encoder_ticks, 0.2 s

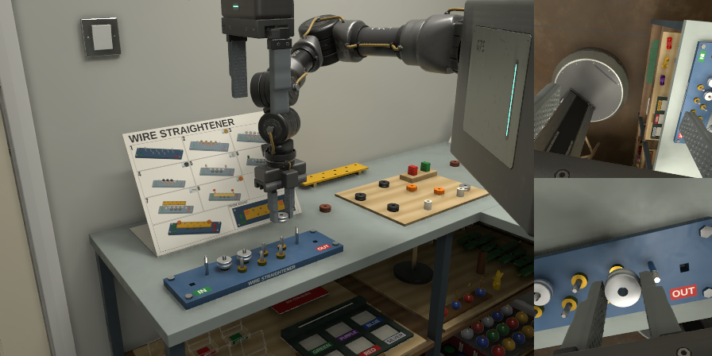R joints 92 45 -112 114 -71 -7 29, 452 -311 95, 0 0 -100, -79 -62 0, 31. L joints 149 10 -127 106 -49 49 -145, 457 107 442, 0 0 -100, 50 -87 0, 110. Torso joints 737. Base. Camera 396 734 554, 8 -94 -33, -100 -7 -3
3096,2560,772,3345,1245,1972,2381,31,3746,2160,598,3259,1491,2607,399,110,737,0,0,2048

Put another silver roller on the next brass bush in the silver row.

3083,2490,787,3277,1247,1987,2388,21,3746,2160,599,3259,1491,2608,400,110,737,0,0,2048
